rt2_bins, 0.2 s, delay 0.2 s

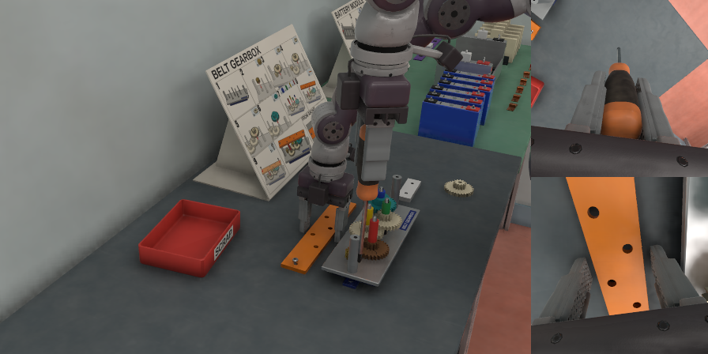R 487 55 863, 1 1 -100, -100 0 -1, 62. L 322 356 1181, 0 -1 -100, -53 85 0, 30. Base. Camera 127 1055 1541, 38 -79 -47, -90 -45 2

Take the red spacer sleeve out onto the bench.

0 128 128 147 128 128 128 87 128 128 128 128 128 128 199 128 128 128
